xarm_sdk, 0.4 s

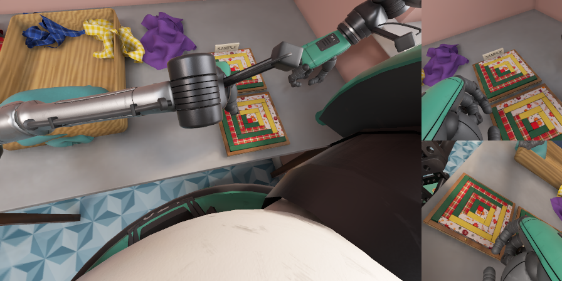R 282 -443 102, -14 -5 -99, 31 94 -10, 9, tips 17 30 107, 17 65 108, 6 43 74, -10 40 66, -21 39 59. L 291 -199 164, -13 -39 -91, -96 28 2, 9, tips 17 -30 106, 17 -65 108, 6 -43 74, -10 -41 66, -22 -39 59. Base. Head -27 61. Camera 109 -31 492, 32 -23 -92, -46 -89 6
right.set_servo_cartesian([282.1, -442.6, 102.1, -174.4, -6.7, 161.0])
right.set_gripper_position(84)
right.move_thumb(17.3, 29.7, 106.7)
right.move_index(17.4, 65.1, 108.4)
right.move_middle(6.0, 43.1, 73.7)
right.move_ring(-9.7, 39.9, 65.7)
right.move_little(-21.0, 39.1, 59.4)
left.set_servo_cartesian([290.7, -199.3, 164.0, 178.9, -24.5, -105.8])
left.set_gripper_position(78)
left.move_thumb(17.2, -30.0, 106.3)
left.move_index(17.5, -64.5, 107.9)
left.move_middle(6.0, -43.2, 73.8)
left.move_ring(-9.6, -40.6, 65.8)
left.move_little(-21.6, -39.3, 59.2)
base.move(0.0, 0.0, 0.0)
head.move(-27.4, 60.6)

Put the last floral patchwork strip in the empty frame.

right.set_servo_cartesian([276.1, -461.9, 146.6, -174.5, -6.9, 161.0])
right.set_gripper_position(85)
right.move_thumb(17.2, 29.1, 106.7)
right.move_index(17.1, 64.8, 108.2)
right.move_middle(5.8, 43.4, 73.9)
right.move_ring(-9.8, 39.8, 65.6)
right.move_little(-21.6, 39.1, 59.5)
left.set_servo_cartesian([290.5, -199.4, 163.9, 178.9, -24.5, -105.8])
left.set_gripper_position(77)
left.move_index(17.1, -64.2, 107.8)
left.move_middle(5.8, -43.7, 73.9)
left.move_ring(-9.6, -40.4, 65.1)
left.move_little(-21.4, -39.3, 59.3)
head.move(-27.4, 60.5)
